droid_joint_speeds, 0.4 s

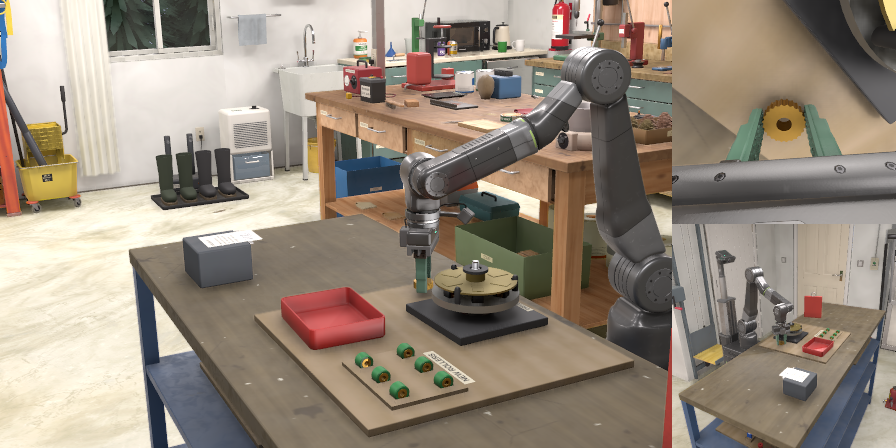R joints 9 25 87 0 69 -155, 494 -137 1117, 0 1 -100, 57 82 0, 39. Torso joints 527. Base. Camera 1196 1336 1705, -32 -91 -27, -94 34 -3

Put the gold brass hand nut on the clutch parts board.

[-0.01, 0.02, 0.04, -0.02, -0.07, 0.00, 0.46, 0.000, 0.000, 0.000, 0.000]
